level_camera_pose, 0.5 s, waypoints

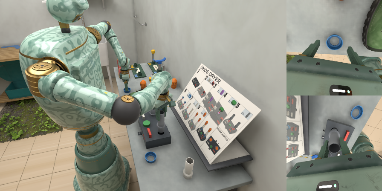R 63 593 671, 0 100 0, -75 0 -66, 34. L -170 722 1195, -1 100 0, 7 1 -100, 89. Base. Camera 772, -3 57 82, 100 5 0
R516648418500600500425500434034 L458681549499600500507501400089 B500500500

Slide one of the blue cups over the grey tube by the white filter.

R516651418500600501425500434025 L458687548
